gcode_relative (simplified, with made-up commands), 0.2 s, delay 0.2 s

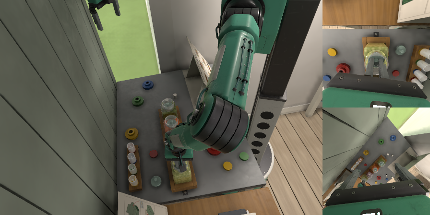R 594 187 613, 0 0 -100, -20 -98 0, 110. L 237 521 141, 1 1 -100, 97 26 1, 15. Base. Camera 63 951 1062, 29 -59 -75, -95 -30 -13

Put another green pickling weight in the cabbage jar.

T2 G91 G1 X-0.3 Y-0.9 Z-0.1 A-0.1 B0.1 C0.0 S29.5
